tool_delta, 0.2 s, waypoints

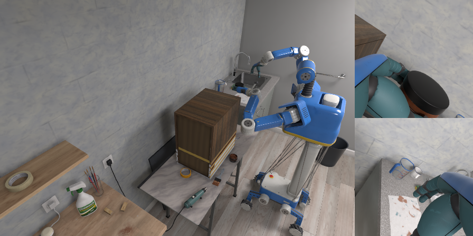R 690 816 1876, 0 100 0, -32 0 95, 96, tips 15 -8 124, 21 103 125, 4 103 125. L 515 871 1734, 10 25 96, 99 0 -10, 64, tips 16 -8 125, 21 -87 125, 4 -87 125. Base. Camera 2174, -2 56 83, 100 3 0

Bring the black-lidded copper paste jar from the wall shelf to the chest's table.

R514491553500500508501t500500500i500501500m500500500 L448510520497500501485t504458490i499530495m500516497 B500500500
